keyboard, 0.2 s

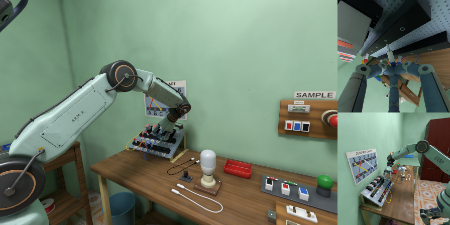R -78 299 844, -55 76 35, -29 22 -93, 0, tips 0 -5 134, 7 4 134, -5 4 134. Base. Camera 418, -1 19 98, 100 5 0

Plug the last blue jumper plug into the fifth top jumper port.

> a1 f4 w4
